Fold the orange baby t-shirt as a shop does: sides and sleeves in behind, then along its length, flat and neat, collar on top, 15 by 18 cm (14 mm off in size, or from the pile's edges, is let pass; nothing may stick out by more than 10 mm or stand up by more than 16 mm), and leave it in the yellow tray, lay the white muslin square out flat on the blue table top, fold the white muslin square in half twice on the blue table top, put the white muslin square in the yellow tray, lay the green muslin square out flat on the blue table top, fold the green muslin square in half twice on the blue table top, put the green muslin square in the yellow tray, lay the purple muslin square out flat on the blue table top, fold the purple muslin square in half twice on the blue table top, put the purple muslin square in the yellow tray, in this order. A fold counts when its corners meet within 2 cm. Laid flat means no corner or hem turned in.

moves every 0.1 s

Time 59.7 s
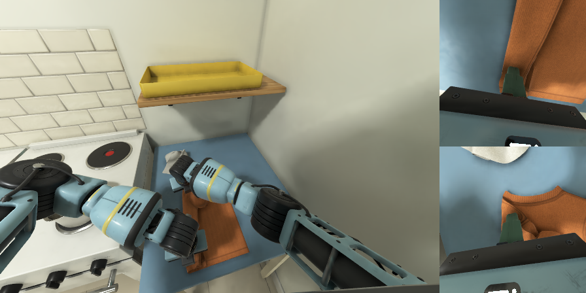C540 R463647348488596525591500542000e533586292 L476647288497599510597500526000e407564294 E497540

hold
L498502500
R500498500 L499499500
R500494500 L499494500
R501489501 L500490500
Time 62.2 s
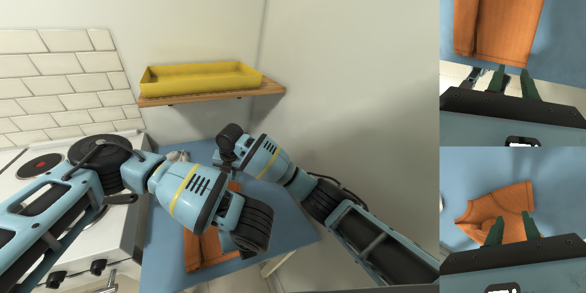C540 R510623347501600507596501473036e568586298 L513624288495598517597501526032e444554301 E497540

hold
R500500500
hold
R499500500500499500494
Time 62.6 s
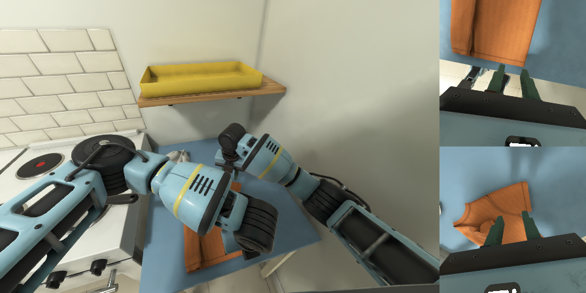C540 R511623347502600507596500471036e570586298 L514624288495598517597500526032e445554301 E497540

R493502498500496500500 L498500499501500500500
R485503496500493500485 L495500498
R479505495501490500500 L493500497502500501500
R476507495501488500491 L492500496503500501500
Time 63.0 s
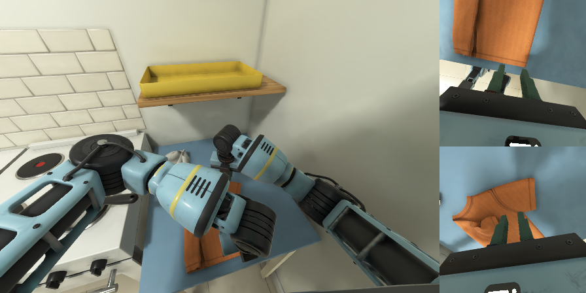C540 R507624346501600507598500478020e566586298 L513624288495598518597500526032e444554301 E497540

R474510494501487500500 L491500495
R474512493501487500495 L490500495502500501500
R474515493500487500500 L490500495502500501500
R475516494500489500495 L491500495502500500500
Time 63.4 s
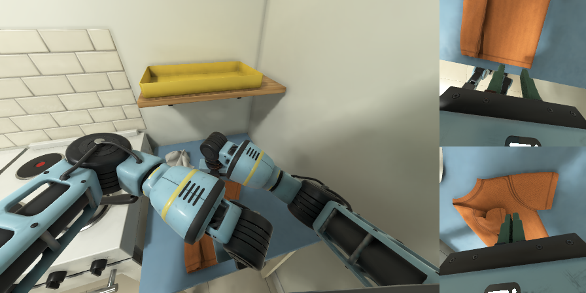C540 R495629343500600508600500499003e558587297 L508624285494597522597501526032e443553301 E497540

R479517495501492500500 L492500496
R482518496501494500500 L492500496501500501500e497496501
R487519497 L493501497e498496501
R490520497 L494502497
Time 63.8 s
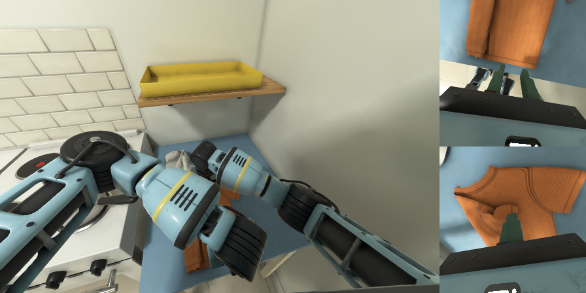C540 R487636342499600509600500508000e552589296 L505623284493597523597500526032e441552302 E497540

R492520498 L495504497
R494519499 L496505497
R496516500 L497505498
R498513500 L497504499
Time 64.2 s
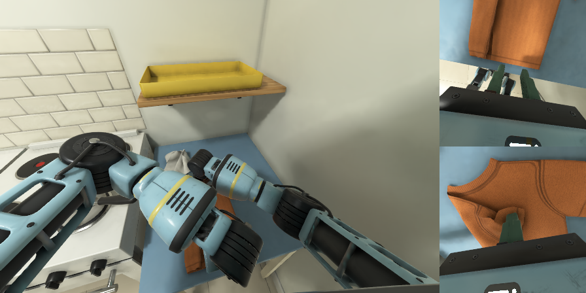C540 R484644341499600509600500508000e549591294 L503625283493597524597501526032e440553302 E497540

R500507499
hold
R500500500
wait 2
R502500501
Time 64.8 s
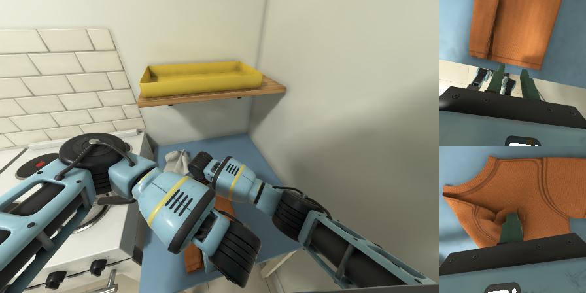C540 R484646341499600509600500508000e548592293 L503626282493597523597501526032e439553301 E497540

R504500501e505497502
R505500501
R506500501
R507501500
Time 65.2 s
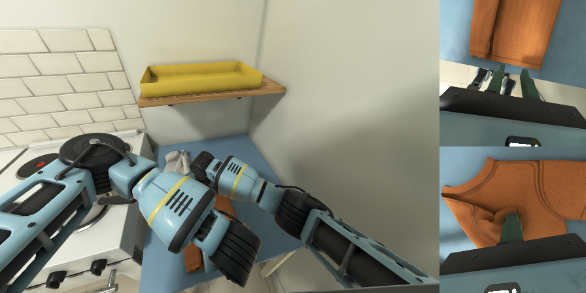C540 R485646341499600509600500508000e550591294 L503626283493597523597501526032e439554302 E497540

R507500500
R506500500
R504500500
hold
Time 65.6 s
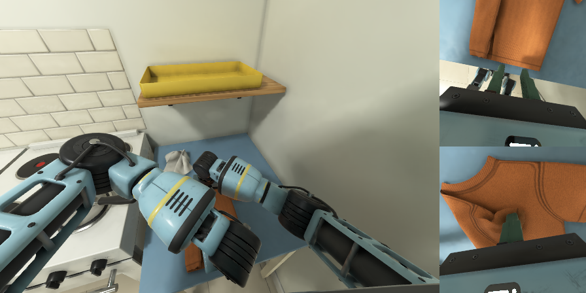C540 R488647341499600509600500508000e553592294 L503626283493597523597501526032e439554302 E497540

hold
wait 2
R501496501
R501492501
R501488500
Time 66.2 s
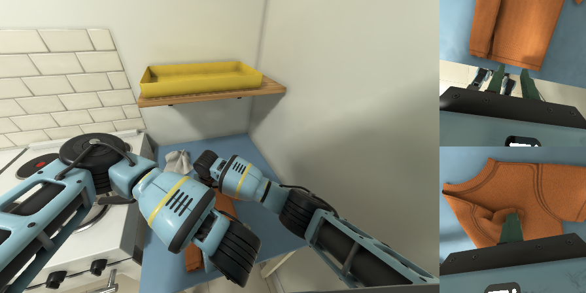C540 R488645342499600509600500508000e553591294 L503626283493597523597501526032e439553302 E497540

R501487500500500500510
R502485501500500500506
R505485502500500500511
R509485503501502500500
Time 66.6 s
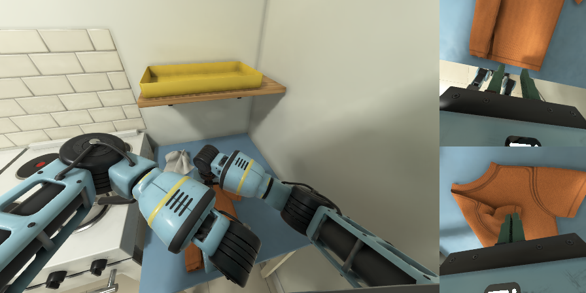C540 R490639342499600509600500508009e555590296 L503626283493597523597501526032e439554302 E497540

R513486505502503500513
R514487506502504500500
R515489506502504500508
R514491505502504500500
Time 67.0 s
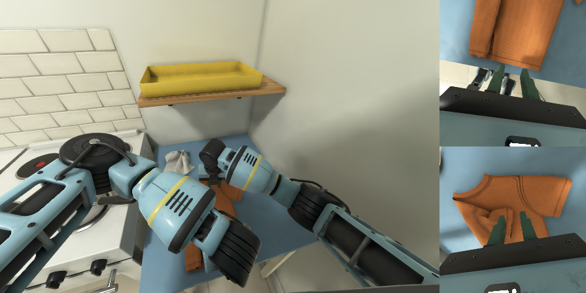C540 R494634344499599512600500503028e560589297 L503626283493597523597501526032e439554302 E497540

R512494505502503500500
R507497503
hold
hold
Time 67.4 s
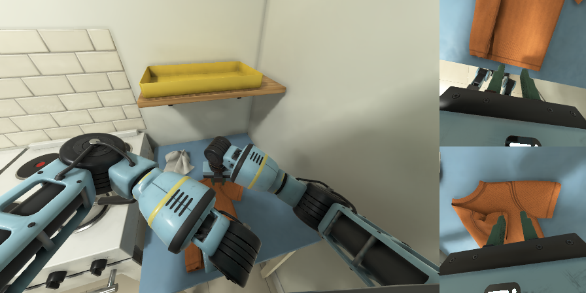C540 R499631345500599514600500500030e563589297 L503626283493597523597501526032e439554302 E497540

hold
R494500500500503500507
R488500500499505500516
R484501501499506500500
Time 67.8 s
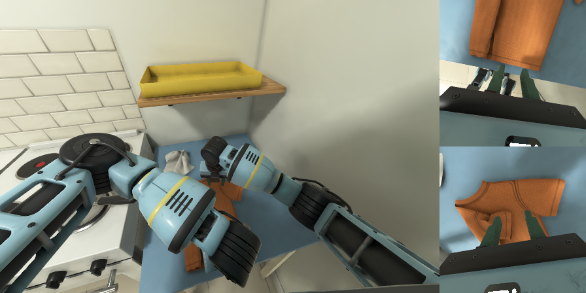C540 R495631346500599513600500496046e560588297 L503626283493597523597501526032e439554302 E497540

R481502501499507500511
R480503501499508500500
R479504501499509500509
R480506501499508500500
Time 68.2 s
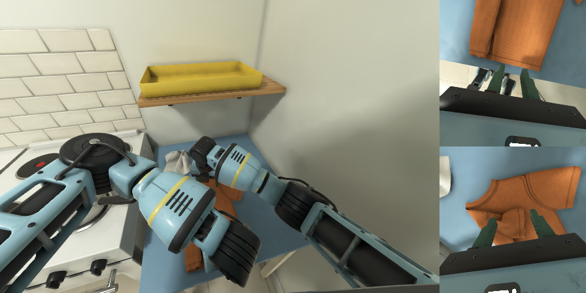C540 R487633346502599511599500483066e550587296 L503626283493597523597501526032e439554302 E497540

R481507500499507500504
R484508500500506500500
R488509500500504500500
R492511500
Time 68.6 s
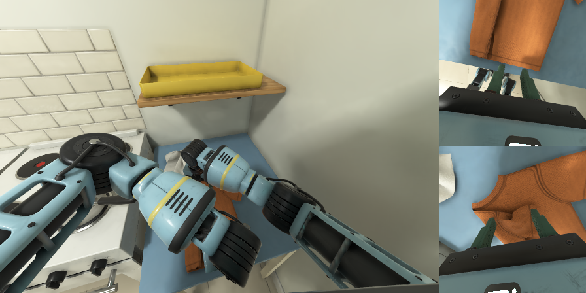C540 R481637346503599510597500476070e542586295 L503626283493597523597501526032e439554302 E497540

R495512499
R497513499
R497514499
R498515499
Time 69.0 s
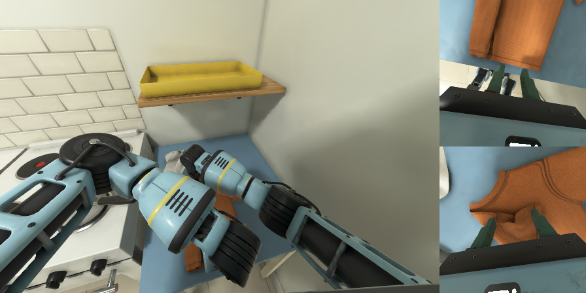C540 R479642346503599510597500476070e539587294 L503626283493597523597501526032e439553302 E497540

R499514499e500502499
R500512500
R500510501
hold
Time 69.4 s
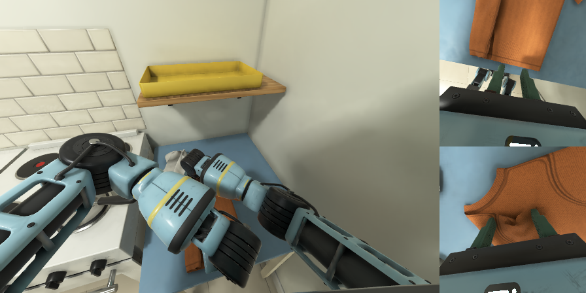C540 R479647346503599510597500476070e538587293 L503626282493597523597501526032e439553301 E497540

hold
hold
hold
R501503499500501500504
R502503499500501500508
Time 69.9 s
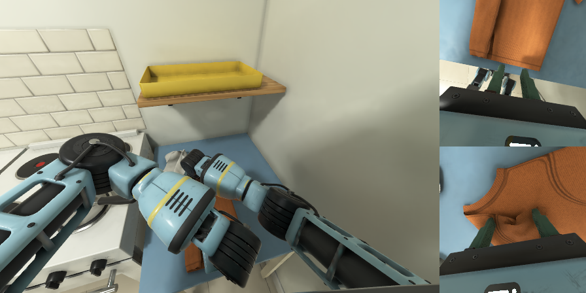C540 R479647346502599511597500476077e538587293 L503626282493597523597501526032e439554302 E497540

R503503499
R504503499500500500505
R504503499
R504503499499500500504
